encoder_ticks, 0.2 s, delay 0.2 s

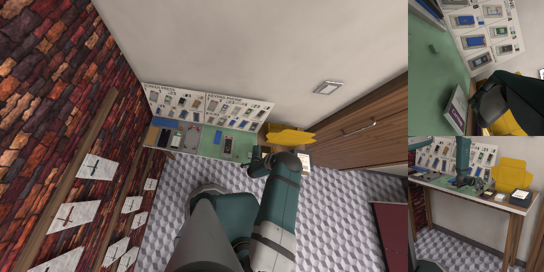R joints -57 92 91 -70 -26, 360 467 12, 50 30 -81, 16 89 42, 0, tips 21 44 80, 17 47 124, 6 43 74. Torso joints 882. Base. Head 85 69. Camera -55 228 988, 3 36 -93, 100 -8 0
1395,3095,3085,1253,1756,0,21,44,80,17,47,124,6,43,74,882,0,0,2048,3018,2830

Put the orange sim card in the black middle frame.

1391,3066,3123,1248,1757,0,22,45,81,18,43,123,6,44,75,882,0,0,2048,3017,2830
